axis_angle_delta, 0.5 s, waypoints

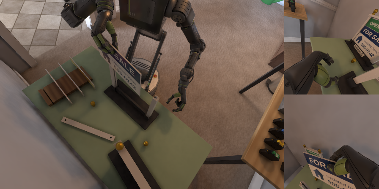R 530 64 525, 33 67 -67, 94 -31 15, 0, tips 17 40 124, 20 55 125, 5 52 125, -13 48 121, -28 51 109. L 457 393 116, 67 -47 -57, -48 -86 14, 47, tips 15 -16 124, 24 -78 126, 6 -78 125, -10 -40 66, -21 -39 59. Base. Camera 867 275 961, -43 -9 -90, -38 92 10

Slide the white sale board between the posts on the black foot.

right position: -2.5 7.2 3.3; rotation: -0.03 0.22 0.98 0.6; gripper: 0.0; thumb: -0.3 3.1 -1.6; index: 0.0 -1.9 -0.9; middle: 0.0 -0.9 -0.5; ring: 0.1 -0.2 -0.1; little: 0.0 0.0 0.0
left position: 0.0 0.0 0.0; thumb: 0.0 0.0 0.0; index: 0.0 -0.1 0.0; middle: 0.0 -0.1 0.0; ring: 0.0 0.0 0.0; little: 0.0 0.0 -0.1
base: 0.0 0.0 0.0
